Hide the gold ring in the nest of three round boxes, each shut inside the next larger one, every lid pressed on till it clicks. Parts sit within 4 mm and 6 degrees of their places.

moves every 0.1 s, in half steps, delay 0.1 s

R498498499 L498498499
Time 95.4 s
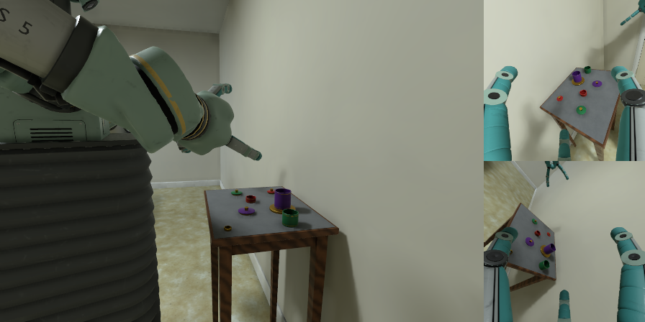C510 R491505362520516597589457488142t500418647i571541647m429541647e432464264 L465506516577522440444478420142t500582647i571459647m429459647e366531527

B500500496
B500500486
B500500471
B500500456
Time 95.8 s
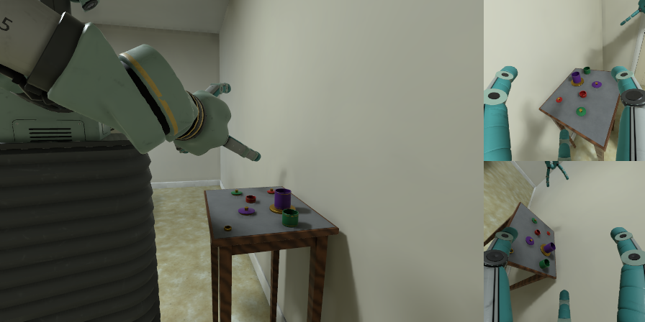C510 R490505358524516596589457485142t500418647i571541647m429541647e426463263 L470506513575522437441478422142t500582647i571459647m429459647e371531528

B500500444
B500500434
B500500427
B500500423
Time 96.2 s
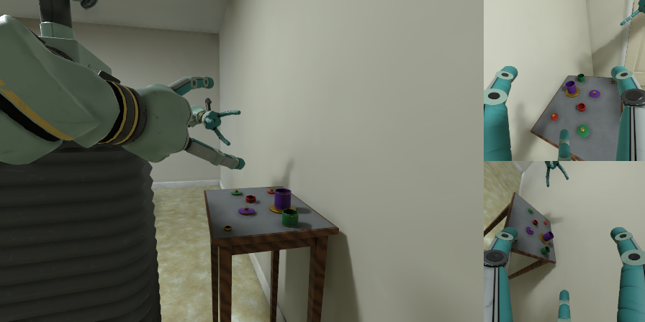C510 R481505339541516590585457469142t500418647i571541647m429541647e401463257 L489506495562522425428478434142t500582647i571459647m429459647e395531528

B500500423
B500500426
B500500431
B500500439
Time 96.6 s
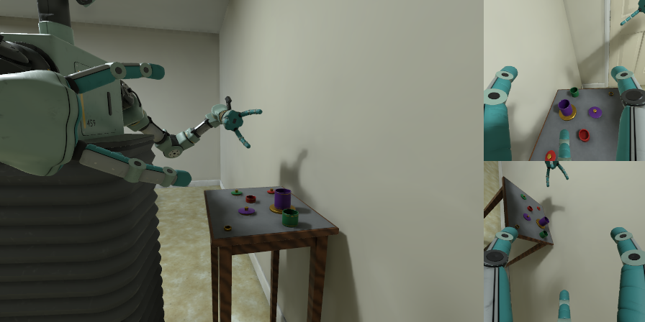C510 R466505320559516579576457452142t500418647i571541647m429541647e371463257 L507506471545522413416478451142t500582647i571459647m429459647e422531523

B500500450
B500500464
B500500479
hold
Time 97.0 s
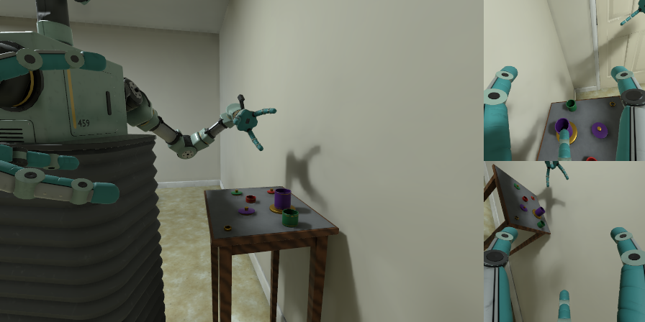C510 R457505311568516572570457444142t500418647i571541647m429541647e355463259 L515506456534522409411478461142t500582647i571459647m429459647e436531518

hold
hold
hold
hold
hold
